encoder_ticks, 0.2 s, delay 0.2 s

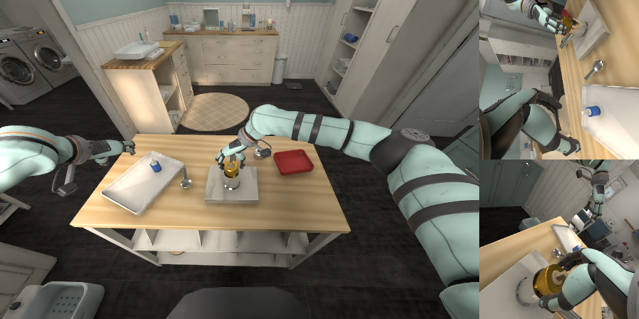R joints 88 38 -74 84 123 -63 -17, 513 19 932, 0 -2 -100, 1 100 -2, 53, tips 13 7 104, 18 73 105, 3 72 105. L joints 19 82 -3 124 81 -68 3, 493 359 1003, 43 38 -82, -66 76 0, 59, tips 13 -3 105, 18 -75 105, 4 -75 105. Torso joints 229. Camera 153 -1 1353, 68 -1 -73, -1 -100 0
3044,2485,1201,2998,3446,1331,1860,53,13,7,104,18,73,105,3,72,105,2267,2983,2013,3459,2966,1280,2084,59,13,-3,105,18,-75,105,4,-75,105,229

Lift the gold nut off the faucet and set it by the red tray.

3155,2530,1036,3208,2940,1429,2790,56,13,5,104,18,73,105,3,73,105,2268,2982,2012,3457,2966,1280,2083,59,13,-4,105,18,-74,105,4,-75,105,229
